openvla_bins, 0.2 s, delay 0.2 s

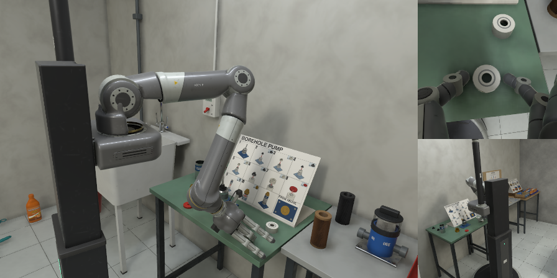R 129 346 1027, 53 62 58, 59 22 -78, 58, tips 0 -44 176, 30 120 161, 0 38 178, -30 125 157. Base. Camera 659, 4 -95 -30

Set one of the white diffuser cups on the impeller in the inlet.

128 128 128 128 128 128 49 128 126 127 128 128 128 128 130 128 128 127 129 128 128 128
